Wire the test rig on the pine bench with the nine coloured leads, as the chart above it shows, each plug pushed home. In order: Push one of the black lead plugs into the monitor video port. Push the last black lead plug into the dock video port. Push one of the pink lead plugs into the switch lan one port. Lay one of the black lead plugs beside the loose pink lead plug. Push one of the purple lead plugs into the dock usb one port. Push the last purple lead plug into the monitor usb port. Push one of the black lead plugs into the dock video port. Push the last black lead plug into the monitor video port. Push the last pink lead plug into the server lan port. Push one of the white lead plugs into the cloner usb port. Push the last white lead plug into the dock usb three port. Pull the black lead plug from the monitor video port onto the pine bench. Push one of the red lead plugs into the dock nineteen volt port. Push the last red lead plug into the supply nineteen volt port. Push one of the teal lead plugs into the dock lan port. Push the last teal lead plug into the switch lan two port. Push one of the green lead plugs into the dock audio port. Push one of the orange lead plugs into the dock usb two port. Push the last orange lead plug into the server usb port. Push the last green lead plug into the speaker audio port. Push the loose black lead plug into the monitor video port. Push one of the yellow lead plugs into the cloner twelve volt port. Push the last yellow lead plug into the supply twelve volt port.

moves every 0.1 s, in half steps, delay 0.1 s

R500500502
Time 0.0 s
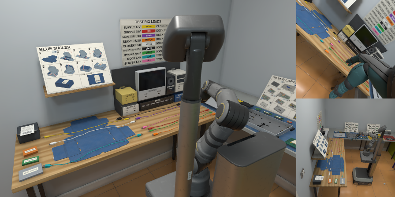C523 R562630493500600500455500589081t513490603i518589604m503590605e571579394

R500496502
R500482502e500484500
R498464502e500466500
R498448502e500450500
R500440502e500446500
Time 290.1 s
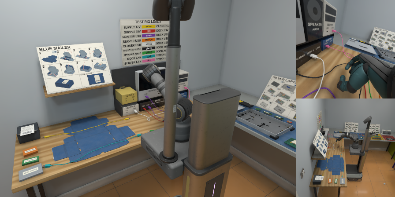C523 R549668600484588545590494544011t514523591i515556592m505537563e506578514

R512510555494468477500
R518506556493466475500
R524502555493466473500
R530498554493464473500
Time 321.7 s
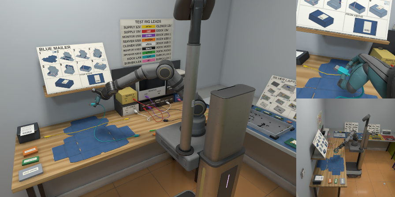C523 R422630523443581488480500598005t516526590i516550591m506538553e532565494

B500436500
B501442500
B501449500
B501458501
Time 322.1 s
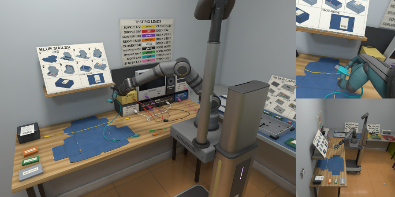C523 R444630535443581488480500598005t516526590i516550591m506538553e552565506

B500467501
B500478500
R498500500 B500488500
hold
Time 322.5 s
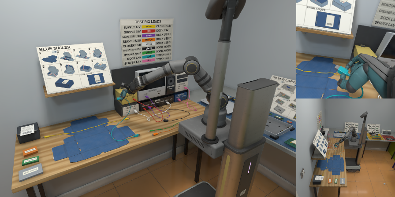C523 R454630542443581488480500598005t516526590i516550591m506538553e561565511

hold
hold
hold
R505500503
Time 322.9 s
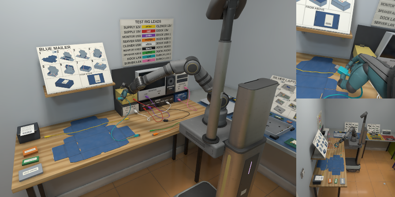C523 R454630541443581488480500598005t516526590i516550591m506538553e561565511

R511510504500502500500
R519526507500506500500
R534550510500510500500
R549574514500512500500
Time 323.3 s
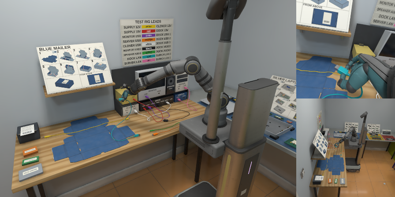C523 R457634542443581490483500598005t516526590i516550591m506538553e561565510

R562592517500514500500
R571602520500516500500e487518451
R573606522500518500500t501509497e481528440
R575606523500520500500e476538433
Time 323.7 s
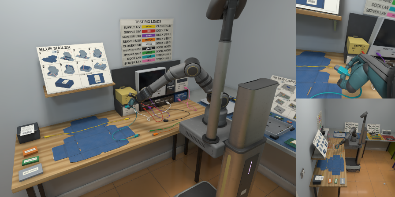C523 R468652545442581495491500600005t516526590i516549591m506538553e559568502

R583598530500520500500e475546429
R588588537500522500500e478554423
R596572548500526500500e483556428
R602556557500530500500e487536462
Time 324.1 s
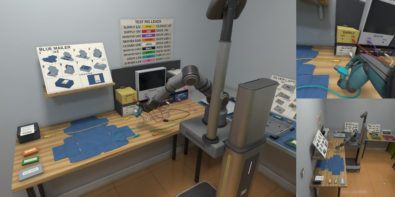C523 R483668551442582502504500600005t516526591i516549591m506538553e555577489

R608538568500532500500
R609526574500532500500
R609514576500530500500
R607506578500530500500
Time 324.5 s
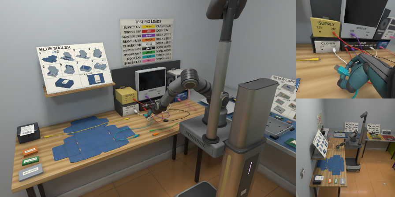C523 R501673564444581513523500597005t516526591i516549591m506538553e554577492

R607502578500530500500
R607502578500532498500
R607502578500530498500t500511495i502490495
R607500578500530498500
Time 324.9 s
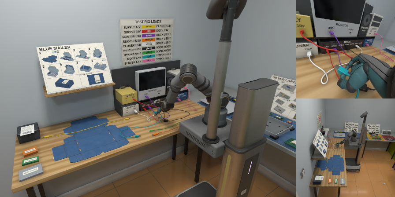C523 R520674577447582523540500592005t516526591i516549591m506538553e554573501

R608500580500530500500
R605500579500530500500
R605500579500530500500
R605500579500530500500e500502559
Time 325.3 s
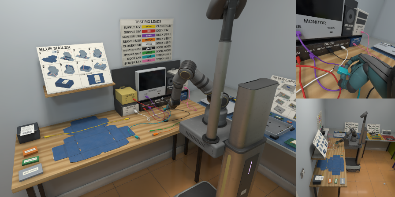C523 R539674592452582532556500583004t515527590i518550592m506538553e555571513

R605502579500532500500
R602502581500532500500
R589510592500532498500
R573516603500530500500
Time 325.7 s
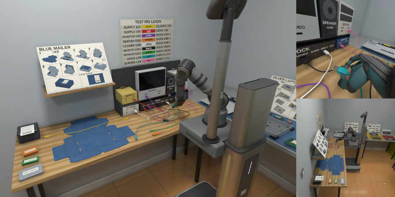C523 R557674606459582541571500570004t515527590i518550592m506538553e555573524

R547526614500528500500t501511495i500488494
R525532619500526500500t501513494i500487492
R503536617500524498500t502515492i499485490
R491536609502520500500t503517490i497484488
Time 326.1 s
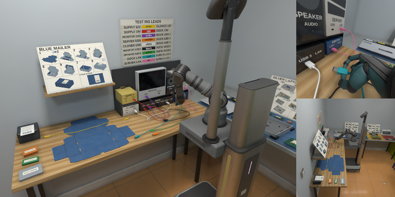C523 R564680627467582547582500557004t514527590i517549592m506538553e548588534

R481530589502514500500t504519488i502481486e456644502
R480522569502510500500t504521487i504480485
R480514550500506500500
R481508540
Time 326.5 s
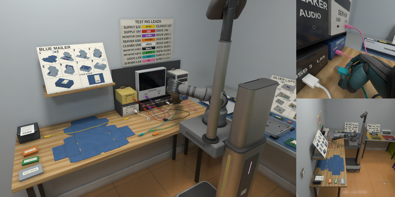C523 R561685641471582549586500551004t515527591i515549592m506538553e542610534

R483504531i505480485
R486502527
R491502516
R495500509t502518489i504483488
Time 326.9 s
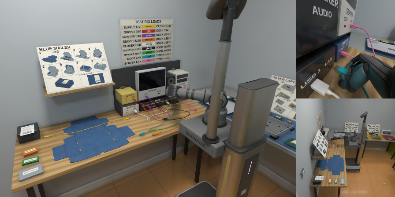C523 R558685646471582549586500551004t515527591i515549592m506538553e543615537

Rt501514492i503487491m500500499
Rt501510495i502490494
hold
hold
R498500502500498500500
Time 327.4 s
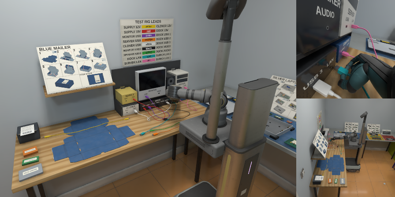C523 R558685646471582549586500551005t515526591i515549592m506538552e543615537

R497500505502494500500
R493500507502490498500
R494500509500490498500
R492500512500492498500
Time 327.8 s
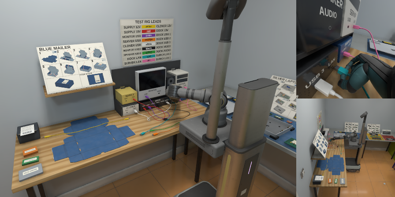C523 R556685647469582549584499555005t515526591i515549592m506538552e543614538

R494500513
R494500513
R496500513
R495500509
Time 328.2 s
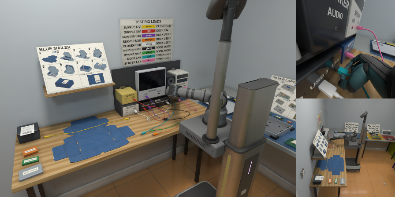C523 R555686649469582548583499556005t515526591i515549592m506538552e544615539

hold
Rt501513493i503488492m500500501
Rt501515492i503486491
Rt501517490i503484489
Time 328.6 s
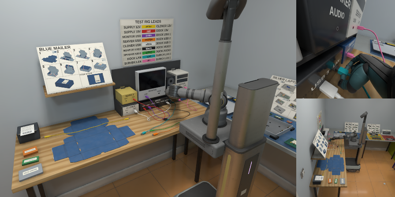C523 R555686649469582548583499556005t515526591i515549592m506538552e544615540

Rt502520488i504481487
R496498503t502521487i504480485
R494498503500502502500
R493498505500506502500
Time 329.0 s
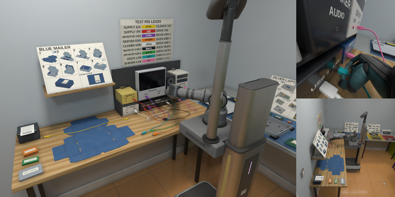C523 R555686649469582548583499556005t514527591i516549592m506538553e544616540

R492498510500508502500
R490496510502508500500
R490498510502508500500
R490496510502508502500
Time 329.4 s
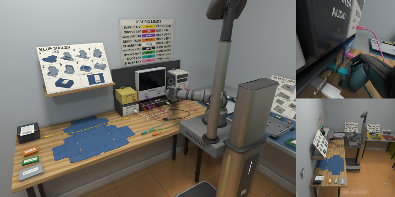C523 R555685650472582550586499551004t513527591i516550592m506538553e544620539

R490498512502506502500
R488496514502504502500
R488498514500504500500
R486498515
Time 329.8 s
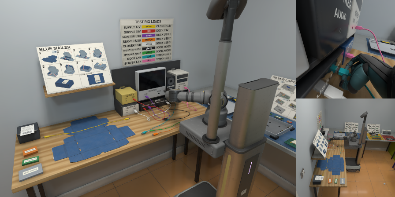C523 R554685651473581551588499548004t511527590i516550592m506538553e544623539

R488498514500502500500
hold
hold
R491498508
